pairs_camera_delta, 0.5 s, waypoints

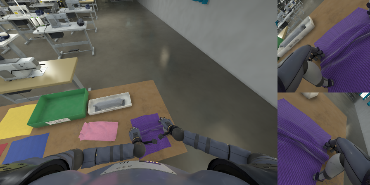R 191 284 756, -1 60 80, -25 -77 58, 85, tips 15 -5 124, 21 94 126, 4 97 125, -13 95 122, -28 95 107. L -12 338 713, 0 60 80, 25 77 -58, 76, tips 15 0 124, 21 -91 125, 4 -90 125, -12 -91 122, -27 -91 109. Base. Head 0 52. Camera 785, 0 -61 -79

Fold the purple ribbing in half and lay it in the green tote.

R: position x=+2 y=+6 z=-2 rotation rx=+0.1 ry=-0.1 rz=+0.1 grip=+11 thumb thumb_x=+0 thumb_y=-5 thumb_z=+0 index index_x=+0 index_y=+5 index_z=+0 middle middle_x=+1 middle_y=+7 middle_z=+0 ring ring_x=+0 ring_y=+6 ring_z=+0 little little_x=+0 little_y=+5 little_z=-2 | L: position x=+2 y=+6 z=-3 rotation rx=+0.1 ry=+0.0 rz=+0.0 grip=+17 thumb thumb_x=+1 thumb_y=+8 thumb_z=-1 index index_x=+0 index_y=-7 index_z=+0 middle middle_x=+0 middle_y=-11 middle_z=+0 ring ring_x=+0 ring_y=-7 ring_z=+0 little little_x=-1 little_y=-7 little_z=-3 | base forward=+0 left=+0 turn_left=+0.0
